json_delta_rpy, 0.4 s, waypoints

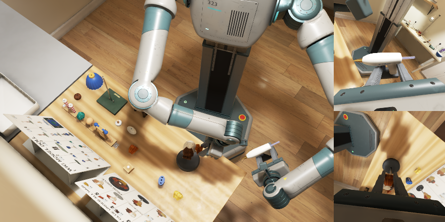R 480 40 153, 0 -34 -94, 100 3 -1, 29. L 415 280 194, -83 -19 -52, -50 66 56, 47. Base. Camera 978 92 1423, -44 -18 -88, -32 95 -3

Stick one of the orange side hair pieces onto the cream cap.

{"right": {"position": {"x": -0.5, "y": -1.6, "z": -1.8}, "rotation": {"roll": -0.3, "pitch": -0.3, "yaw": 0.1}, "grip": 0.16}, "left": {"position": {"x": 0.0, "y": 1.5, "z": -0.1}, "rotation": {"roll": -0.1, "pitch": 0.1, "yaw": 0.0}}, "base": {"forward": 0.1, "left": 0.0, "turn_left": 0.0}}
